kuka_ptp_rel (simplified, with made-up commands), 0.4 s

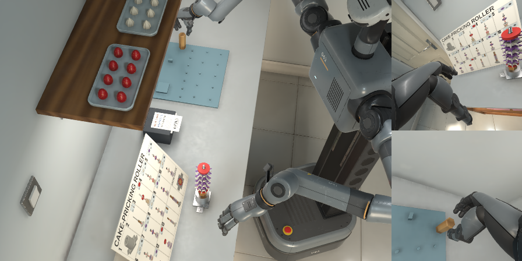R joints 51 103 -102 94 41 -28 105, 449 -675 922, 1 1 -100, 56 -83 0, 42, tips 17 18 123, 26 76 125, 6 76 125, -13 40 67. L joints 22 93 -35 131 50 -54 61, 530 301 1049, 1 0 -100, -100 0 -1, 96, tips 17 13 122, 29 -106 123, 6 -107 125, -18 -107 121. Torso joints 737. Base. Camera 841 835 2437, -16 -53 -83, -96 28 1

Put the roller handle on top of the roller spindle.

R: PTP_REL {A1 -4.02, A2 -3.66, A3 -0.05, A4 -5.62, A5 -6.89, A6 7.62, A7 2.20}
R: GRIP(42.0)
